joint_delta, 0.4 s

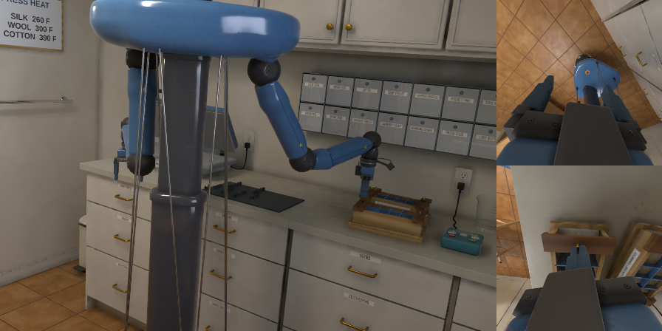R joints 57 26 84 0 -110 -144, 353 -636 128, 0 0 -100, 100 -6 0, 3. L joints 30 -14 127 0 -113 -15, 300 343 92, 0 0 -100, 26 -97 0, 94. Torso joints 824. Base. Camera -1497 -399 591, 97 13 -21, 15 -99 9

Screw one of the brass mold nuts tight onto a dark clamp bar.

R500499482500520535497 L494500501498499506500
